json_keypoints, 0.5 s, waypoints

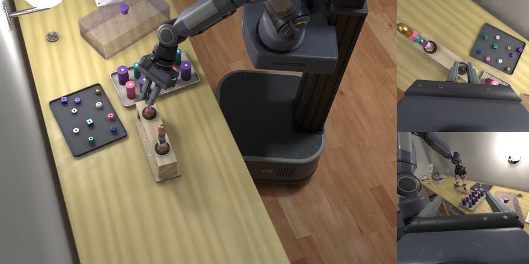R 268 -79 301, 33 94 -10, 94 -33 -6, 110. L 455 468 168, 30 40 -87, 80 -61 0, 20. Base. Camera 289 1452 1537, 1 -54 -84, -100 -6 3
{"right": {"points": [228.9, -191.3, 312.6, 207.1, -56.8, 304.6, 329.3, -100.3, 296.8]}, "left": {"points": [418.6, 420.9, 272.2, 470.9, 456.3, 168.2, 439.2, 480.4, 168.1]}, "base": [0.0, 0.0, 0.000]}

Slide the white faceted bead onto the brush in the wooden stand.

{"right": {"points": [229.1, -191.1, 312.5, 207.3, -56.6, 304.5, 329.6, -100.1, 296.8]}, "left": {"points": [418.4, 420.8, 235.1, 474.7, 453.2, 131.2, 435.0, 483.5, 131.1]}}
